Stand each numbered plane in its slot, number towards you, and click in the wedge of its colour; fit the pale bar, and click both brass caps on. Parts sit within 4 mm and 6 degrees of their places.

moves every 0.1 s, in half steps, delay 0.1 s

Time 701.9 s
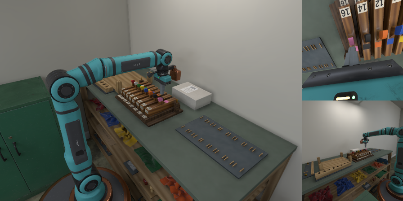C531 R519645522500600500442500581000

B500501500
B500507500
B499519500
B498533500
B498546500
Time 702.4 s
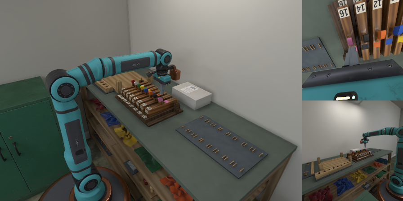C531 R518645523500600501442500581000

R497498503 B498555500
B497562500
B497565500
B497565500
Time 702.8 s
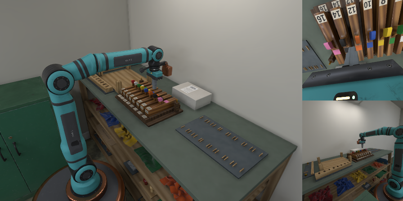C531 R505645542500600500442500581000

B497561500
B497554500
B498545500
B499533500
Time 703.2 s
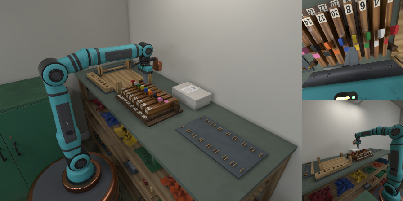C531 R491645563500600500442500581000

B499519500
B500506502
B500500508
B500499518
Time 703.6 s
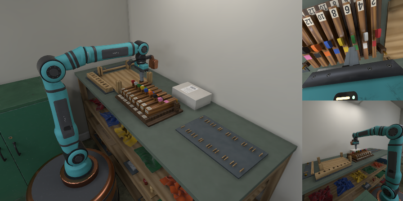C531 R485645571500600500442500581000

B500500529
B500500539
B500500548
B500500557
